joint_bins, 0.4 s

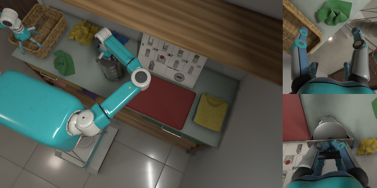R joints 84 47 -64 100 95 -95 28, 457 -143 228, 0 4 -100, 75 67 3, 0, tips 0 -5 123, 6 0 123, 0 5 123, -6 0 124. L joints 65 77 -36 128 -74 106 -22, 339 299 275, -1 0 -100, 0 -100 0, 126, tips 0 73 123, 73 0 123, 0 -73 123, -73 0 123. Torso joints 451. Base. Camera -44 -583 1330, 31 14 -94, 40 -92 0

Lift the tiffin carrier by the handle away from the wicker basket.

129 126 126 127 125 127 127 0 128 114 138 147 128 145 128 147 144 108 128 145 128 128 128 128 128 128 128 255 128 128 128 128 128 128 128 128 128 128 128 128 128 128 128 128
